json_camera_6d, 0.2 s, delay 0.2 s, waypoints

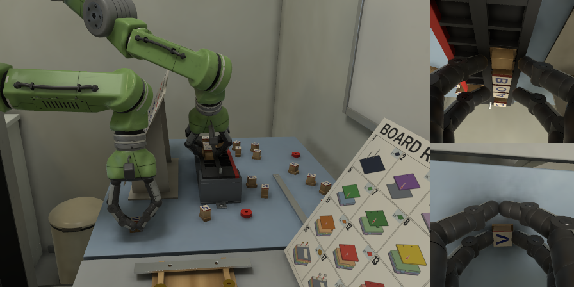R -159 155 717, 2 98 17, -98 6 -19, 0, tips 18 -9 143, 18 4 142, -18 16 146, -18 -16 146. L -19 10 929, -3 62 78, -99 7 -10, 29, tips 18 23 146, 18 -22 147, -18 -20 146, -18 19 146. Base. Camera 434, 2 -93 -36
{"right": {"position": [-0.159, 0.155, 0.717], "rotation": [0.198, 0.165, -0.966, -0.980, 0.056, -0.191], "gripper": 0.000, "thumb": [0.018, -0.009, 0.143], "index": [0.018, 0.004, 0.142], "middle": [-0.018, 0.016, 0.146], "ring": [-0.018, -0.016, 0.146]}, "left": {"position": [-0.019, 0.010, 0.929], "rotation": [0.118, 0.781, -0.614, -0.993, 0.074, -0.096], "gripper": 0.029, "thumb": [0.018, 0.023, 0.146], "index": [0.018, -0.022, 0.147], "middle": [-0.018, -0.020, 0.146], "ring": [-0.018, 0.019, 0.146]}, "base": [0.000, 0.000, 0.000]}

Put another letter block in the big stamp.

{"right": {"position": [-0.157, 0.147, 0.714], "rotation": [0.191, 0.174, -0.966, -0.981, 0.048, -0.185], "gripper": 0.015, "thumb": [0.018, -0.015, 0.147], "index": [0.018, 0.016, 0.147], "middle": [-0.018, 0.015, 0.147], "ring": [-0.018, -0.015, 0.147]}, "left": {"position": [-0.019, 0.008, 0.928], "rotation": [0.121, 0.783, -0.611, -0.992, 0.080, -0.094], "gripper": 0.028, "thumb": [0.018, 0.023, 0.146], "index": [0.018, -0.023, 0.147], "middle": [-0.018, -0.021, 0.146], "ring": [-0.018, 0.022, 0.146]}, "base": [0.000, 0.000, 0.000]}
